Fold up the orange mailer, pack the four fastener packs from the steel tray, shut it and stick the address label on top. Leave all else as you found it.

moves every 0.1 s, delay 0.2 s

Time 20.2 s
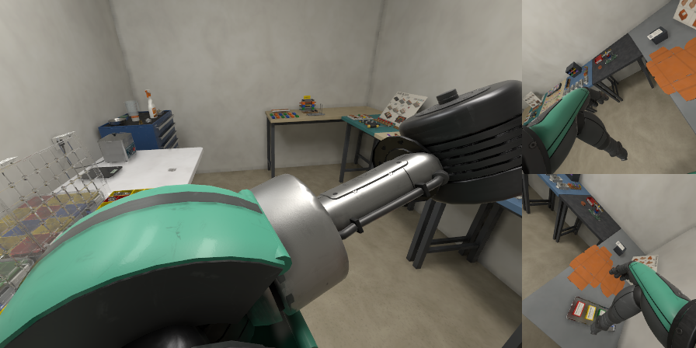C526 R628536162500600500595500531096t515488623i521606624m504606625r487607622l472604602e542524111 L618528254500600500405500468096t515512623i521394624m504394625r487393622l472396602e550523306 E572526

R500498503 B511519477
B513524471
B516527466
B518531461
B521534457
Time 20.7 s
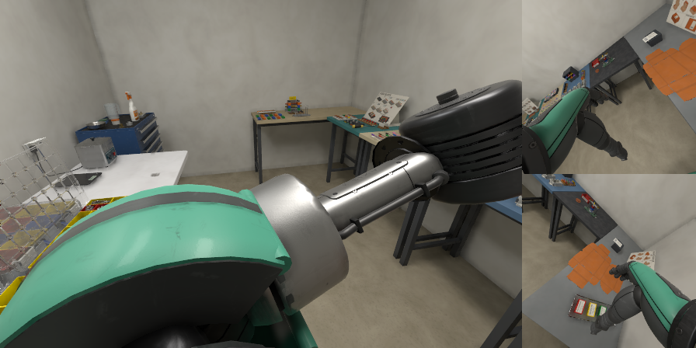C526 R628536162500600500595500531096t515488623i521606624m504606625r487607622l472604602e541524112 L618528254500600500405500468096t515512623i521394624m504394625r487393622l472396602e552523307 E572526

B523538452
B526541447
B528546443
B530549439
B532551435
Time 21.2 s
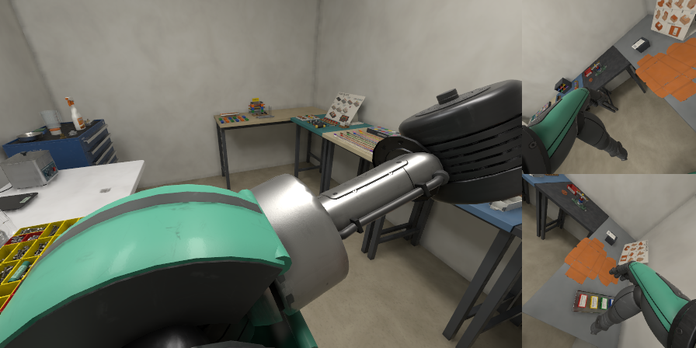C526 R628536162500600500595500531096t515488623i521606624m504606625r487607622l472604602e540524113 L618528254500600500405500468096t515512623i521394624m504394625r487393622l472396602e552523308 E572526

B534553431
B536556428
B537559425
B539561422
B540562420
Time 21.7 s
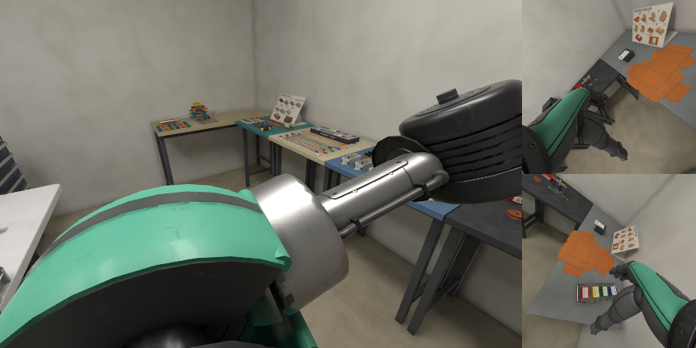C526 R628536162500600500595500531096t515488623i521606624m504606625r487607622l472604602e542524111 L618528254500600500405500468096t515512623i521394624m504394625r487393622l472396602e551523306 E572526

B542564418
B543565416
B543566414
B544567413
B544568413
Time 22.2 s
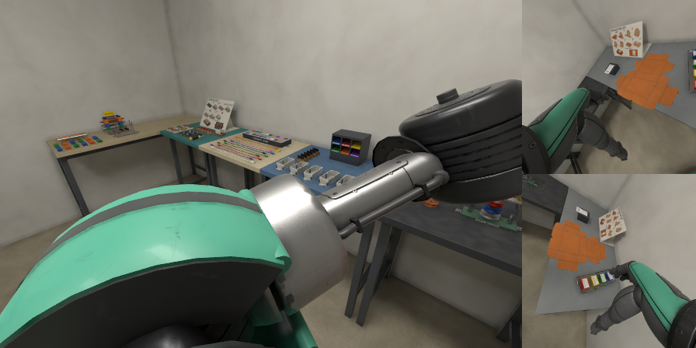C526 R628536162500600500595500531096t515488623i521606624m504606625r487607622l472604602e543524111 L618528254500600500405500468096t515512623i521394624m504394625r487393622l472396602e551523306 E572526

B545568412
B545568412
B545568412
B544568413
B544567414
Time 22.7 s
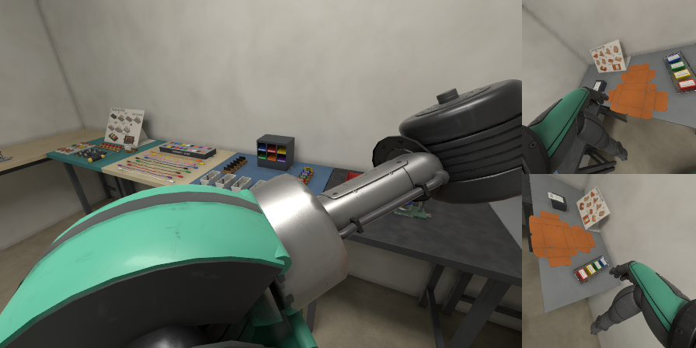C526 R628536162500600500595500531096t515488623i521606624m504606625r487607622l472604602e543524111 L618528254500600500405500468096t515512623i521394624m504394625r487393622l472396602e551523305 E572526

B543566415
B542565416
B541564418
B540562420
B539560423
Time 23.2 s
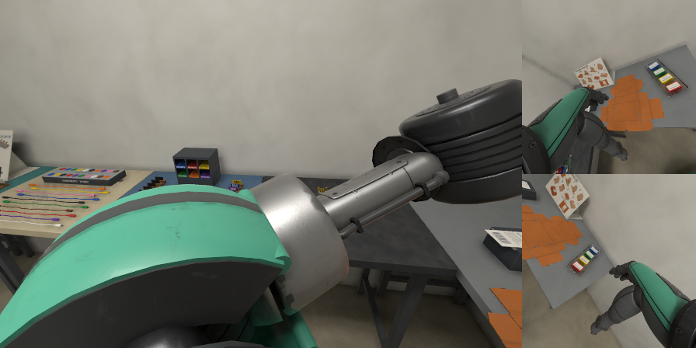C526 R628536162500600500595500531096t515488623i521606624m504606625r487607622l472604602e542524110 L618528254500600500405500468096t515512623i521394624m504394625r487393622l472396602e551523305 E572526

B537558426
B535556429
B533553432
B532550435
B530547439
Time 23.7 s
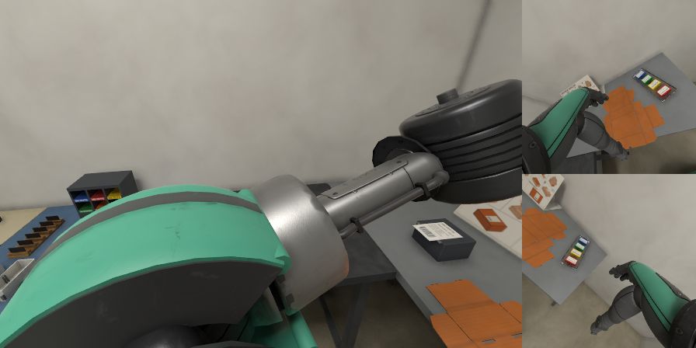C526 R628536162500600500595500531096t515488623i521606624m504606625r487607622l472604602e542524110 L618528254500600500405500468096t515512623i521394624m504394625r487393622l472396602e550523305 E572526

B528544444
B525541449
B522538453
B520534457
B518530462
